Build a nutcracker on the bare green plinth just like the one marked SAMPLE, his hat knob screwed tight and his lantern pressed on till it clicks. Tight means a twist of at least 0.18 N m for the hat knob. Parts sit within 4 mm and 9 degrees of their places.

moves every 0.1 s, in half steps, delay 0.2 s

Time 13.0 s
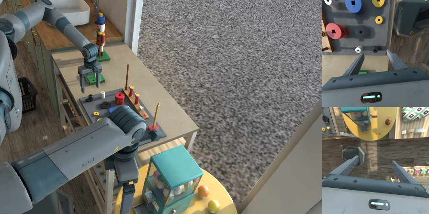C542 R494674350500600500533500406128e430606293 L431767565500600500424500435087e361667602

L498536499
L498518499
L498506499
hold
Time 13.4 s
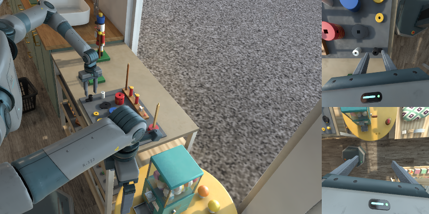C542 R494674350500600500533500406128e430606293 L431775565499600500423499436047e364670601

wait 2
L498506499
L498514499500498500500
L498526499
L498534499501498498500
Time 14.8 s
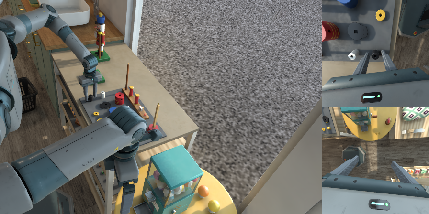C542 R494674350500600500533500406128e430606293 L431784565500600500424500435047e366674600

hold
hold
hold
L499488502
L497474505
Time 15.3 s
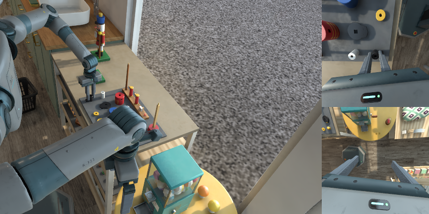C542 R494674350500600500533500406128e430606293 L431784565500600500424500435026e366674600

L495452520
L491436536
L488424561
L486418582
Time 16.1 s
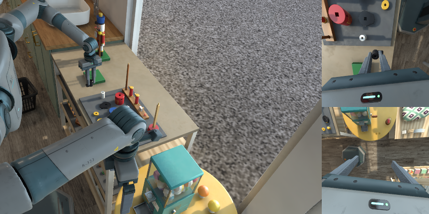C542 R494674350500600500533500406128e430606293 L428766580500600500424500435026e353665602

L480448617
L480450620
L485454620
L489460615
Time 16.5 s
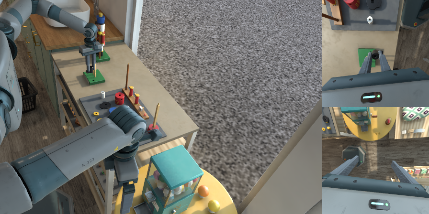C542 R494674350500600500533500406128e430606293 L424754603500600499424500435026e344660602

L497474599e514490503
L500488580
L502506550
L499516524
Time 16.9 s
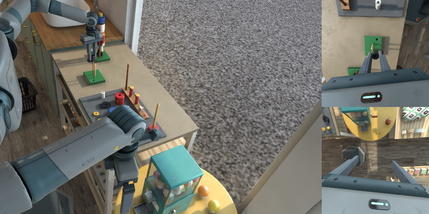C542 R494674350500600500533500406128e430606293 L423748623500600499424500435026e343659602

L497516505
hold
hold
hold
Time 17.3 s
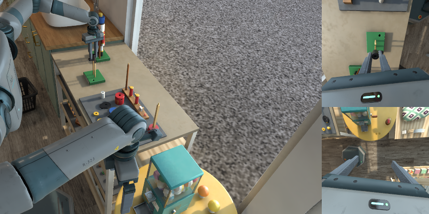C542 R494674350500600500533500406128e430606293 L423751628500600500424500435026e345659602

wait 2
L499502497
L499504497500498500500
L499508497
L499510497
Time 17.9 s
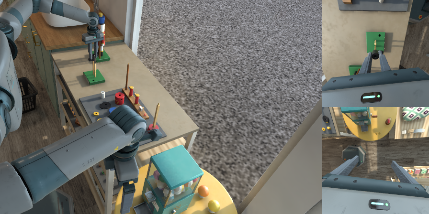C542 R494674350500600500533500406128e430606293 L423751628500600500424500435026e345659602

L498510499
L498510499
hold
hold
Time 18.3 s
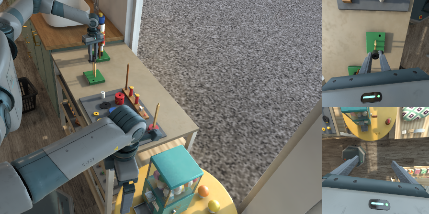C542 R494674350500600500533500406128e430606293 L423753628500600500425500434026e346660602

hold
L498506499
L498518499
L498538499
L498558499
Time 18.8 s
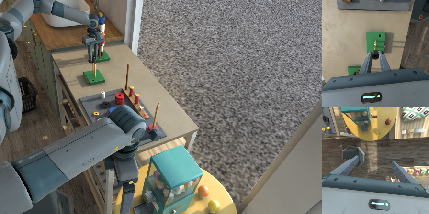C542 R494674350500600500533500406128e430606293 L423754628500600500425500434026e346660602

L500574500
L498584499
L500584500
L500576500
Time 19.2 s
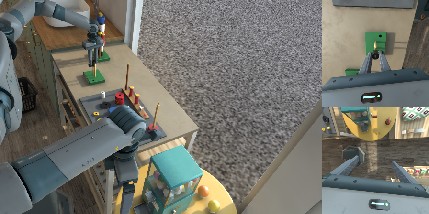C542 R494674350500600500533500406128e430606294 L423764628500600500425500434026e349663602

L500556500
L500536500
L498518499
hold
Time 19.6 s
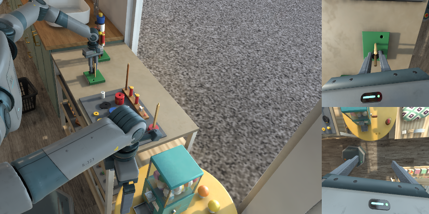C542 R494674350500600500533500406128e430606294 L423778628500600500425500434026e354668602

hold
hold
L498498499500498500521
Le504494500
hold
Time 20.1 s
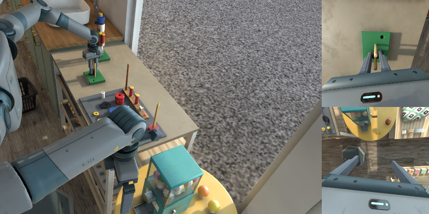C542 R494674350500600500533500406128e430606293 L423780628500600500425500434026e355669602

hold
L498492499
L498484499
L504470488
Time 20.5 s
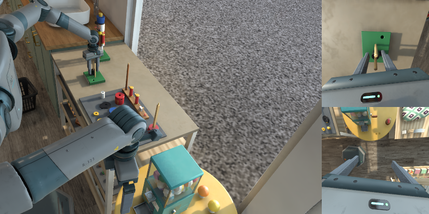C542 R494674350500600500533500406128e430606293 L423780628500600500425500434047e355669602

L512456472
L526456448
L539468426500502500500
L549482406
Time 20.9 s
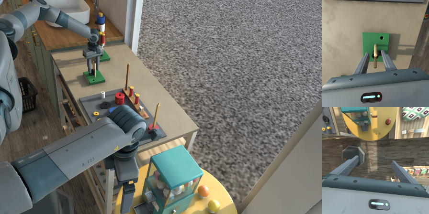C542 R494674350500600500533500406128e430606293 L424776626500600500425500434047e354667602

L554488395
L557490390e548504497
L556492387e555502496
L556494387
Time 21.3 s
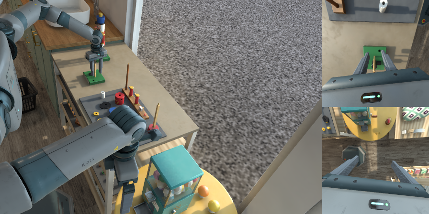C542 R494674350500600500533500406128e430606294 L433772611500600500425500434047e357667602

L556496387
L558496388
L556496387500502500500
L556498387e583510481
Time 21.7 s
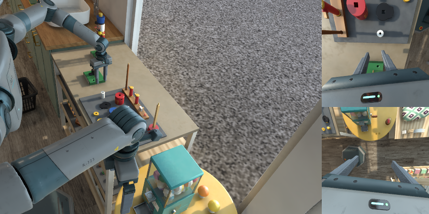C542 R494674350500600500533500406128e430606293 L443771591500600501425500434047e367668601

L555498389e585512478
L557498390e588516472
L557498390e588520468
L556496387e593520461
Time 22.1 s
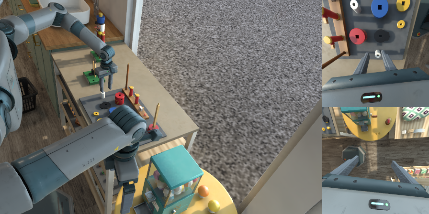C542 R494674350500600500533500406128e430606293 L454771571500600501424501435047e381670598

L556498387e592514459
L557498390498502499500
L557498390
L556498392
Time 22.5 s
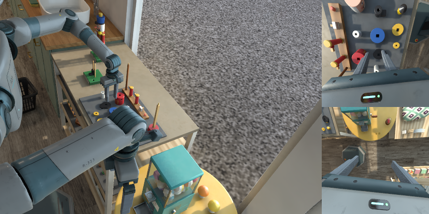C542 R494674350500600500533500406128e430606293 L465770550500600501424500435047e397673592

L553498394
L546506409
L537518425
L525528450
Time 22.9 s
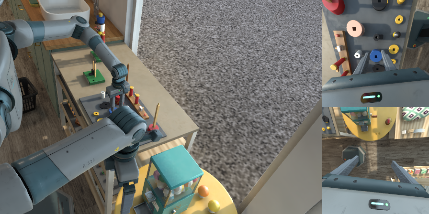C542 R494674350500600500533500406128e430606293 L476770531500600500424500435047e413677582

L511530474e524518474
L502524492
hold
hold
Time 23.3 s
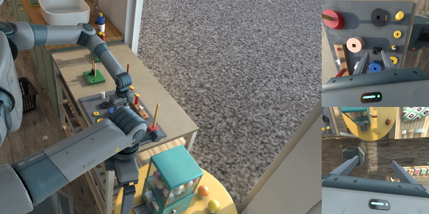C542 R494674349500600500533500406128e430606293 L482775520500600500424500435047e422681574

hold
hold
hold
hold
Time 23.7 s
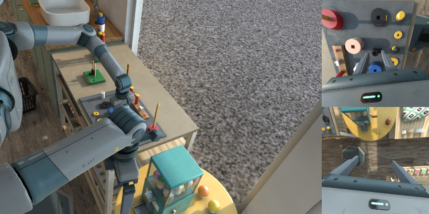C542 R494674350500600500533500406128e430606293 L482777520500600500424500435047e422681574

L496498503
hold
hold
hold
L497506501
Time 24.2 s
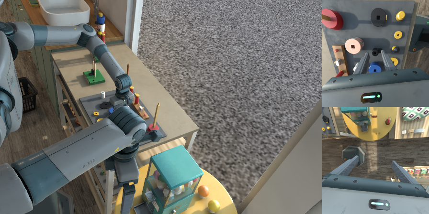C542 R494674350500600500533500406128e430606293 L482776520500600500424500435047e422681574

L499514502
L497528501
L499534502500502500500
L497532501
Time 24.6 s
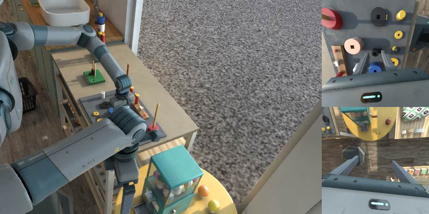C542 R494674349500600500533500406128e430606293 L482778520500600500424500435047e422682574

L497524501
L497512501
L497504501
hold
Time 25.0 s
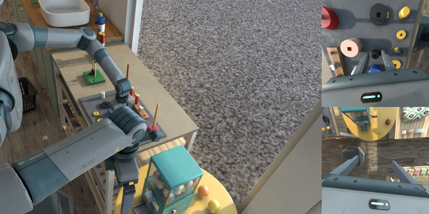C542 R494674350500600500533500406128e430606293 L482784520500600500423500436047e422685572

L497498501500500500460
L497498501500500500460
L499498502500500500460
L497498501500500500490
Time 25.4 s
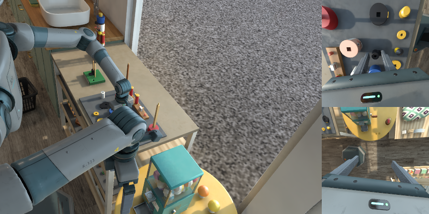C542 R494674350500600500533500406128e430606293 L482784520500600500423500436045e422686572

L497498501500500500490
L497498501501500498490
hold
hold
hold
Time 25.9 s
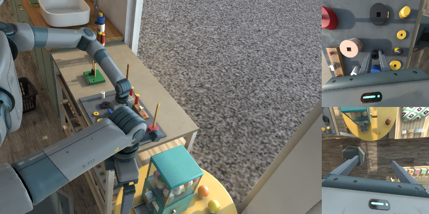C542 R494674350500600500533500406128e430606293 L482784520500600500423500436026e422686572

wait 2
L497488501
L496474504
L489454521
L479442541
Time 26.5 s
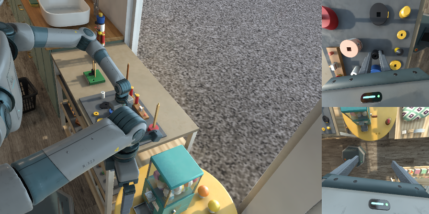C542 R494674350500600500533500406128e430606293 L482784520500600501423501436026e422685572

L467434566e457452550
L457430586e441446560
L453430599e429446563
L448434604
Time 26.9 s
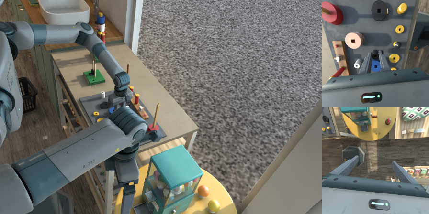C542 R494674349500600500533500406128e430606293 L480776524501600501423501436026e417679578

L446442607
L441452609
L439464613
L437474614
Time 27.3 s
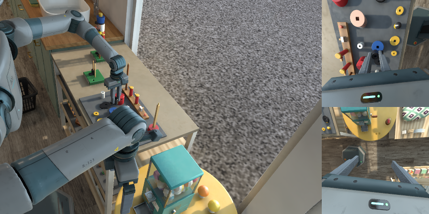C542 R494674350500600500533500406128e430606293 L471764542501600501423501436026e402670590

L434486615e410476533
L431492615
L432492614
L432490614
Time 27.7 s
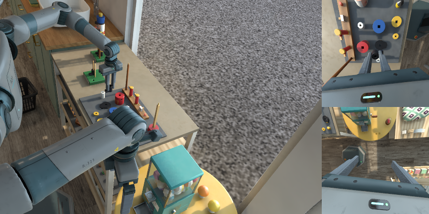C542 R494674350500600500533500406128e430606293 L461758562501600500423501436026e384666598

L432486614
L432480614502498501500
L435474613
L438468612
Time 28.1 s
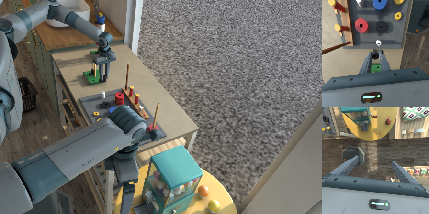C542 R494674350500600500533500406128e430606293 L447756586500600500423500436026e367663602

L439464608e438478503
L442464603
L449474589
L460488572
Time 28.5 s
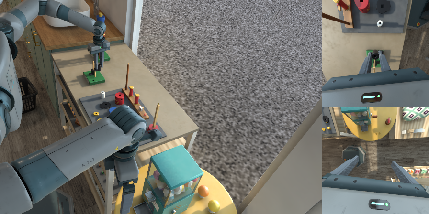C542 R494674350500600500533500406128e430606293 L436751607500600501423501436026e353660603

L473506545
L488518521
L495516506
hold
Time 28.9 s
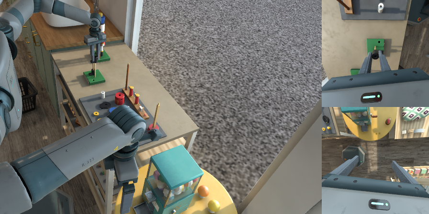C542 R494674350500600500533500406128e430606293 L428748620500600500423500436026e347659603

hold
R496498498
hold
hold
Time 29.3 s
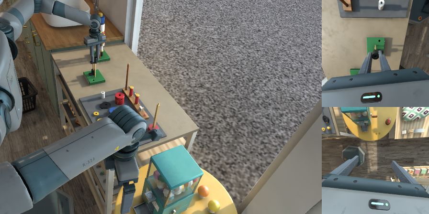C542 R494674350500600500533500406128e430606294 L427751621500600501423501436026e348659603

hold
L499498497
L500498496
hold
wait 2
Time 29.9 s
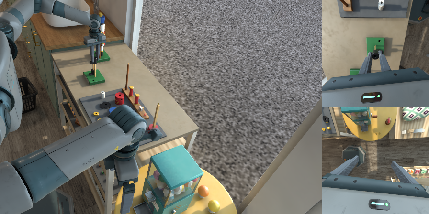C542 R494674350500600500533500406128e430606294 L427751621500600501423501436026e348659603

hold
L498500499
L498504499500498500500
L498508499
L498510499
L498512499
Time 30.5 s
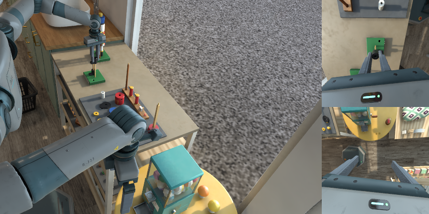C542 R494673350500600500533500406128e430606294 L428751621500600501424501436026e348659603

L498510499
hold
L498508499
hold
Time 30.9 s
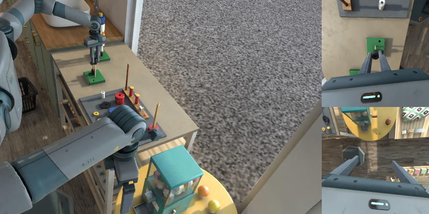C542 R494673350500600500533500406128e430606294 L428753621500600501424500435026e348660603

hold
hold
L498506499
L498516499
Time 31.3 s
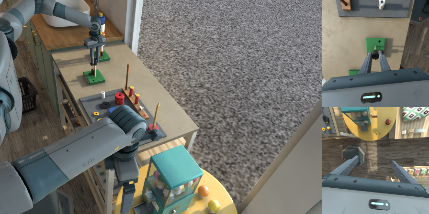C542 R494674350500600500533500406128e430606294 L428754621500600501424500435026e349660602

L498538499
L498558499
L498576499501500498500
L498586499e534524499
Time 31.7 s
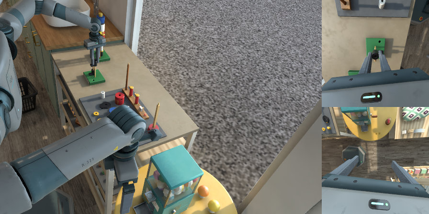C542 R494673350500600500533500406128e430606294 L428757621500600501424500435026e350661602

L498584499
L500574500
L500554500
L498536499
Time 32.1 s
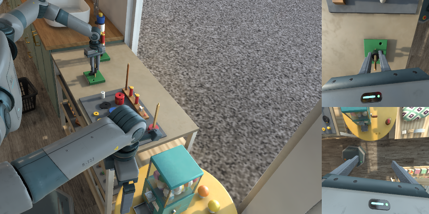C542 R494674350500600500533500406128e430606294 L428772621500600501424500435026e354665602

L498518499
hold
hold
hold
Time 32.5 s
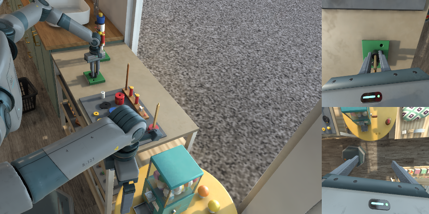C542 R494673350500600500533500406128e430606294 L428780621501600501424501435026e357668602

L500498500500500500521
hold
hold
hold
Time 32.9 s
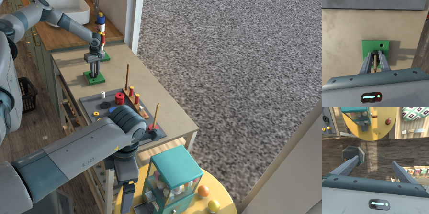C542 R494674350500600500533500406128e430606294 L428780621500600501424501435033e357668602

L497492496
L497484496
L500470487
L504456470
L510456445
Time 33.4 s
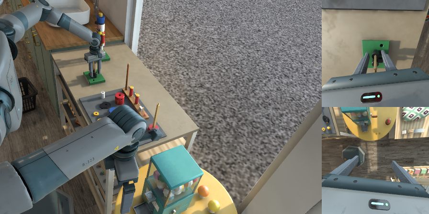C542 R494673350500600500533500406128e430606294 L428779621500600501424501435047e357668602

L513468419
L518484397
L520494385
L520498378498500499503e530500499
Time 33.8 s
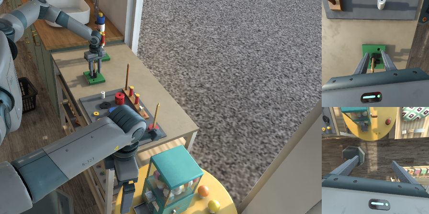C542 R494673350500600500533500406128e430606294 L429773613500600501424501435047e354666602

L518498375e532504498
L516500374e542508496
L513502375497502501500
L512506377497502501504
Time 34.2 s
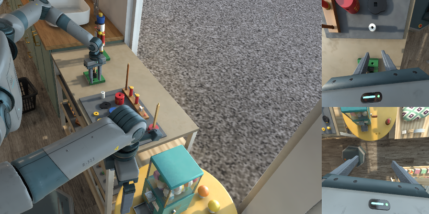C542 R494674350500600500533500406128e430606294 L433772591501600501424501435047e358666602

L515508376
L518510375
L521512377
L526514381e588528477
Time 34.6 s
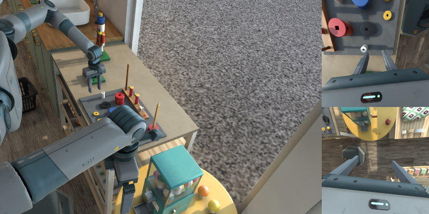C542 R494674350500600500533500406128e430606294 L436773571501600501424501435051e366669601

L528516386
L527524402
L520536420
L512540448
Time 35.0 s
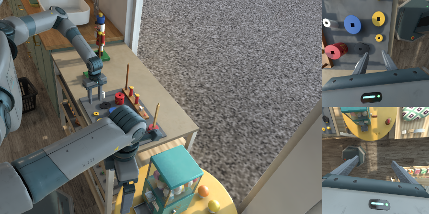C542 R494674350500600500533500406128e430606294 L441776547500600500424501435051e381675597

L504536473
L500524491
L498512499
hold
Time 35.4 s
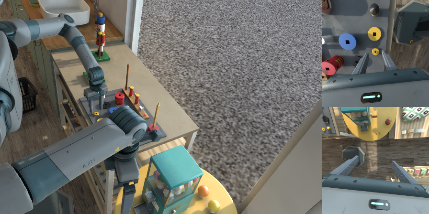C542 R494674350500600500533500406128e430606293 L445783535500600500424500435051e391681592

hold
hold
hold
hold
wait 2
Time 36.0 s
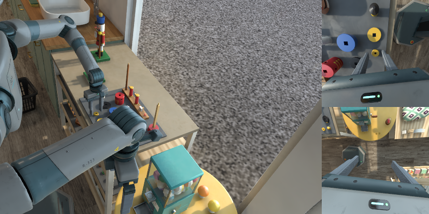C542 R494674350500600500533500406128e430606293 L445784535500600500424500436051e391682592

L497506501
L497514501
L497522501
L497520501
L497514501
hold
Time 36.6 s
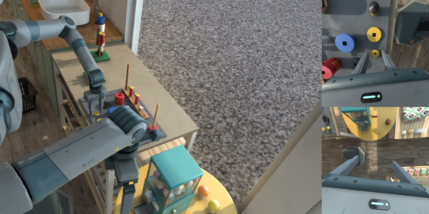C542 R494674350500600500533500406128e430606293 L445786535500600500424500435051e391684592

hold
L498498499500500500460
L498498499500500500460
L498498499500500500467
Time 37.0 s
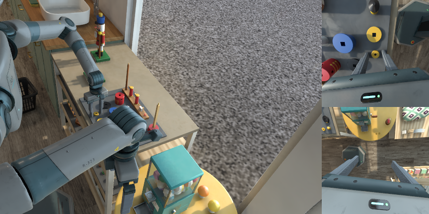C542 R494674350500600500533500406128e430606293 L444788535500600500424500435051e391685591

hold
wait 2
L499488502
L497476505
L496460521
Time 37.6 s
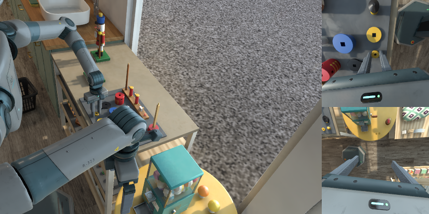C542 R494674350500600500533500406128e430606293 L444788535500600500424500435029e391685591

L491450540
L488444568
L483444588
L482444603e433442531
